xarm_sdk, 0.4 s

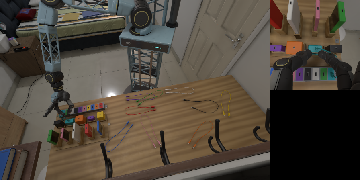R 668 -409 158, 52 21 -83, 45 -89 6, 15, tips 0 -21 176, 30 124 158, 0 18 178, -30 125 157. Camera 904 252 1016, -54 -21 -81, -31 95 -4
arm.set_servo_cartesian([668.1, -408.7, 157.7, 175.8, -33.6, 29.3])
arm.set_gripper_position(85)
arm.move_thumb(0.0, -20.5, 176.1)
arm.move_index(30.3, 124.2, 157.5)
arm.move_middle(0.0, 18.1, 178.3)
arm.move_ring(-30.3, 124.8, 157.0)

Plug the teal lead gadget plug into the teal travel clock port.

arm.set_servo_cartesian([665.5, -415.3, 140.8, 174.4, -47.5, 28.9])
arm.set_gripper_position(83)
arm.move_thumb(0.0, -20.5, 176.2)
arm.move_index(30.3, 125.0, 157.0)
arm.move_middle(0.0, 17.9, 178.4)
arm.move_ring(-30.3, 124.4, 157.3)
